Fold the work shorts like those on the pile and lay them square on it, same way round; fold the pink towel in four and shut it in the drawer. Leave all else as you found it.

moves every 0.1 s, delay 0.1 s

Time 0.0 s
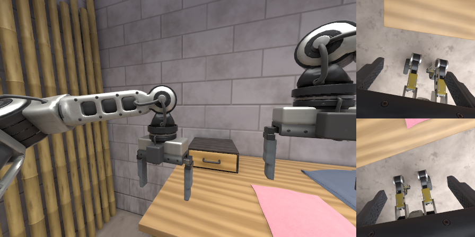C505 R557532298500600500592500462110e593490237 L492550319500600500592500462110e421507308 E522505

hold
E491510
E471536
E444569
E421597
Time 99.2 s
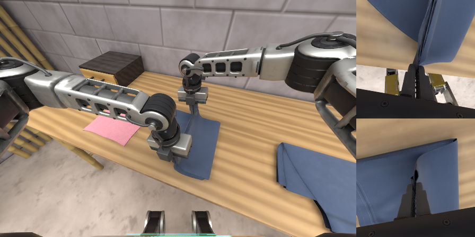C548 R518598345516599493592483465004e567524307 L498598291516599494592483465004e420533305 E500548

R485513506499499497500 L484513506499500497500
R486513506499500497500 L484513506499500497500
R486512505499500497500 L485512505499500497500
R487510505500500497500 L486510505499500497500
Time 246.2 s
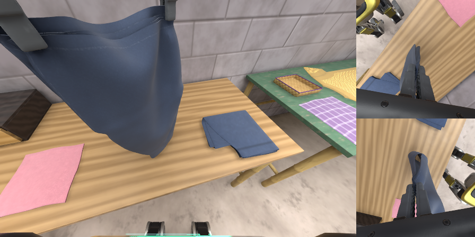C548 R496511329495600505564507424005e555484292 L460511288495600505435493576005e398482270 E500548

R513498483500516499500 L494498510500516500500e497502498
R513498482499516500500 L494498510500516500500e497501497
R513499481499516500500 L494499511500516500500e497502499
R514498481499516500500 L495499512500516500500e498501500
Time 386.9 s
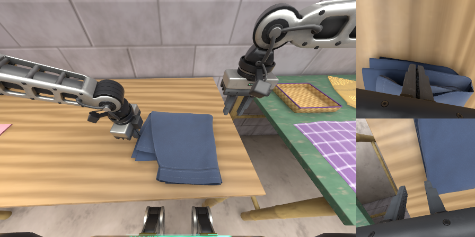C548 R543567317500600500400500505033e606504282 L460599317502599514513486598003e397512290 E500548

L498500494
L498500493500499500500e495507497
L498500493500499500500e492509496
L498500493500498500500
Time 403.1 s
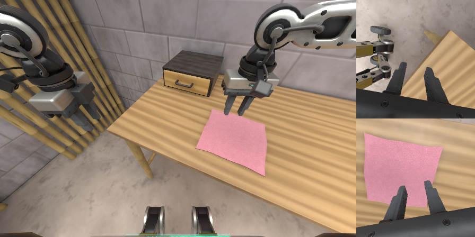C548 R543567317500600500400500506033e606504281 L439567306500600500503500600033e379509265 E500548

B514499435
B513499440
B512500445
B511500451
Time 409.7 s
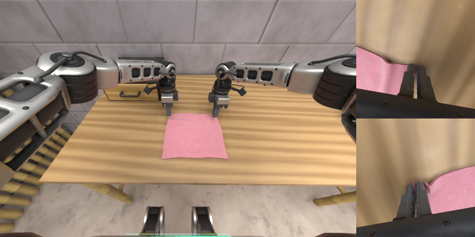C548 R546607351499599487500487401005e585532302 L490607355500599487500513599006e445532309 E500548

L499503498
hold
hold
hold
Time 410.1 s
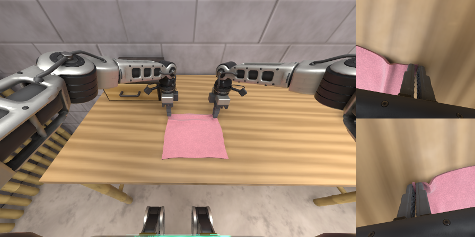C548 R546607351499599487500487401005e585531301 L490607354500599486500514599006e445532309 E500548

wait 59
L499501500501501500505
L499499500503501500508
L499496501504500500500
L500494501504500500511
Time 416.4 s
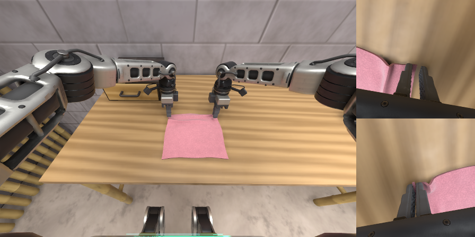C548 R546607351499599487500487401005e585531301 L489607354500599489501511599014e443531309 E500548

L500493501504500500500
L500493499505500500511
L500492497506500500500
L500492496505500500500
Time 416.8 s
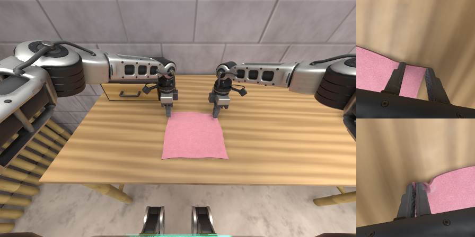C548 R546607351499599487500487401005e585531301 L489604353500600496500504600036e440528309 E500548

L500495497503500500500
L500499499
hold
hold
L504505502500500500497
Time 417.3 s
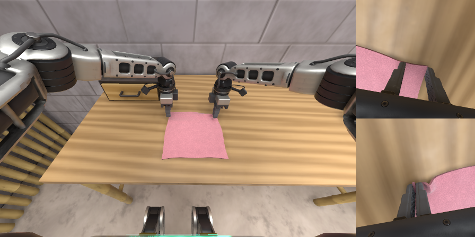C548 R546607351499599487500487401005e585531301 L489602352500600500500500600036e437524308 E500548

L506510503
L505511502
L501510501
L500508500
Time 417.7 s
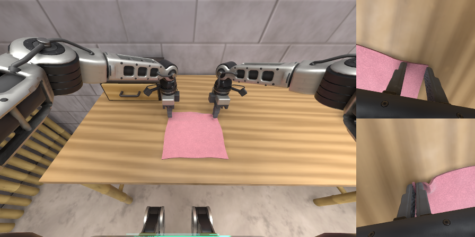C548 R546607351499599487500487401005e585531301 L491605353500600500500500600033e439527309 E500548

L500507500500500500497
L500504499500500500496
L500503498500500500495
L500503498
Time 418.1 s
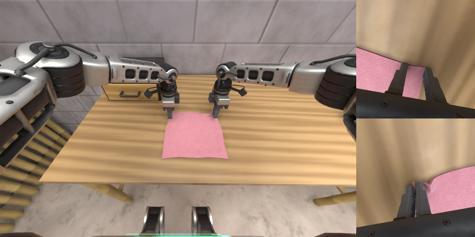C548 R546607351499599487500487401005e585531301 L491607353500600500500500600029e440528309 E500548

R500503499 L500503497500500500496
L500503497
L499503497499500500496
L499503497
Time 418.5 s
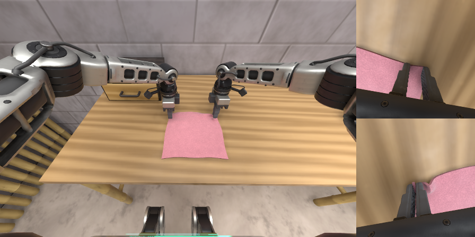C548 R546607351499599487500487401005e585531301 L491608352500600501500499600022e439528309 E500548

L499503497500500500495
L500503496
L499503496500500501495
L499503497499500501500
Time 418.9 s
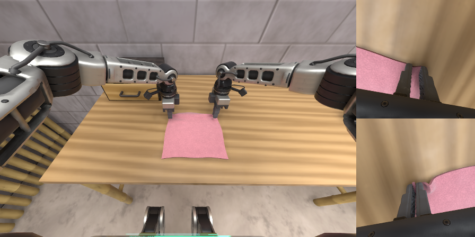C548 R546607351499599487500487401005e585531301 L491607351501600501500499600015e438527309 E500548

L499503497499500500497
L500503496
L500503496
hold
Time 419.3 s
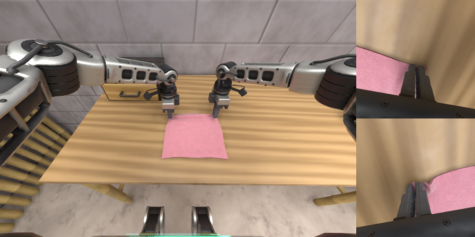C548 R546607351499599487500487401005e585531301 L491607350501600501500499600005e437527309 E500548

hold
L499503499499500501495
Le503498500
hold
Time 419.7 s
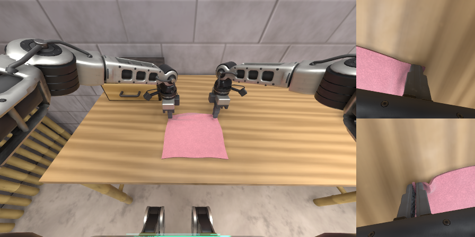C548 R546607351499599487500487401005e585531301 L491607350500600500500500600000e437527309 E500548

hold
hold
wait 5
L499500499500500500510
L499496500
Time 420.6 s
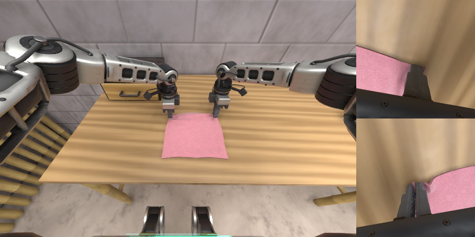C548 R546607351499599487500487401005e585531301 L491607350500600500500500600000e438526309 E500548

L500495501
L501495502500500500514
L500496502499500500500
L500496503498500500516
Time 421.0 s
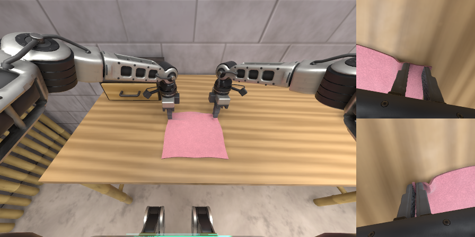C548 R546607351499599487500487401005e585531301 L491605350500600500500500600024e438525309 E500548

L500497505
L500498508499500500515
L500499510498500500500
L500500510
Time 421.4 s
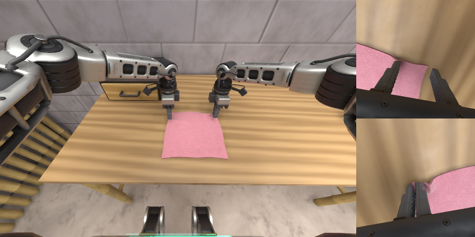C548 R546607351499599487500487401005e585531301 L491604353500600498500502600055e439525309 E500548

L500500506
L500500502
hold
hold
L501505499
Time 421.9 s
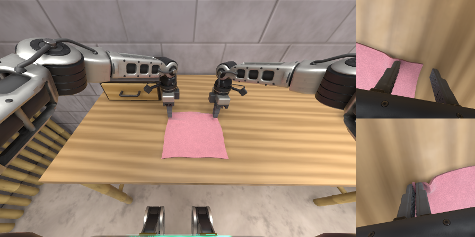C548 R546607351499599487500487401005e585531301 L491604355500600497500503600055e441527309 E500548

L502509498
L501511498
L500509500500500500495
L500506500
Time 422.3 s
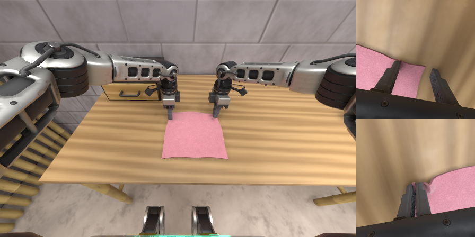C548 R546607351499599487500487401005e585531301 L491607354500600497500503600055e442528309 E500548

L500503499500500500495
L500503498
L500503497500500500495
L500503496499500500500
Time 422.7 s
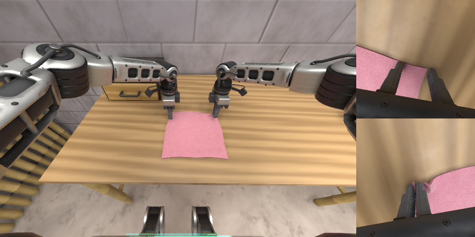C548 R546607351499599487500487401005e585531301 L491607354500600497500503600040e442529309 E500548

L500503496499500500495
L500503496
L500503497499500501495
L500502497
